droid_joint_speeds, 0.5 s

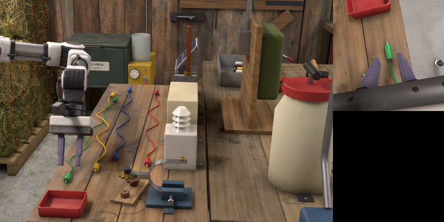R joints -30 80 90 113 -85 -64 9, 644 -315 44, -1 -50 -86, -100 2 0, 34. Torso joints 684. Camera 917 -1412 605, -1 94 -35, 100 2 1

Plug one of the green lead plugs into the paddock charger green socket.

[0.00, 0.02, 0.04, 0.00, 0.00, 0.04, 0.00, 0.69, -0.001]
